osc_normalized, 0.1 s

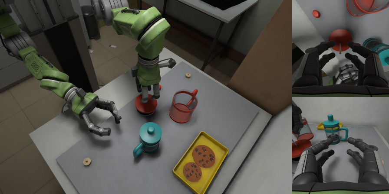R 579 -150 86, 95 20 -24, 20 -98 0, 36, tips 18 -26 147, 18 26 147, -18 26 147, -18 -26 147. L 583 8 120, 0 0 -100, 88 -48 1, 29, tips 19 25 146, 18 -20 146, -18 -22 145, -18 21 146. Base. Camera 825 -265 600, -39 44 -81, 71 70 4

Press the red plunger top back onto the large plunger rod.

[0.000, 0.000, 0.000, 0.000, 0.000, 0.000, 0.43, 0.000, 0.000, 0.000, 0.000, 0.000, 0.000, 0.000, 0.000, 0.000, 0.000, 0.000, 0.000, 0.003, 0.019, 0.073, 0.000, -0.001, 0.270, 0.32, 0.000, -0.009, -0.002, 0.000, 0.009, -0.005, 0.000, 0.008, 0.001, 0.000, -0.006, -0.001, 0.000, 0.000, 0.000]
